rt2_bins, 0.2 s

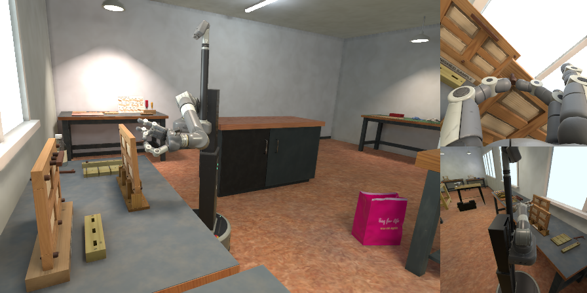R 99 851 315, 85 53 3, 37 -64 67, 7, tips 0 -17 158, 30 98 176, 0 13 160, -30 98 175. Base. Camera -347 1955 567, 8 -97 -22, -99 -10 5

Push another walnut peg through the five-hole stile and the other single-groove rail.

0 129 128 128 128 128 128 255 128 128 128 128 128 128 128 128 128 128 128 128 128 128 128
